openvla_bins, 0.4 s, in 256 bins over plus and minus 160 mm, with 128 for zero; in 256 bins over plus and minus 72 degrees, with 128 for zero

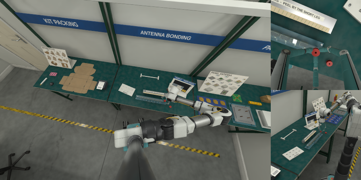R 374 137 1141, 1 41 91, 94 31 -15, 20, tips 0 -16 198, 14 9 198, -14 8 199. Base. Camera 1159, -1 -41 -91

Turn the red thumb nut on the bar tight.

128 128 128 128 128 128 37 128 103 137 156 146 142 99 149 143 128 128 128
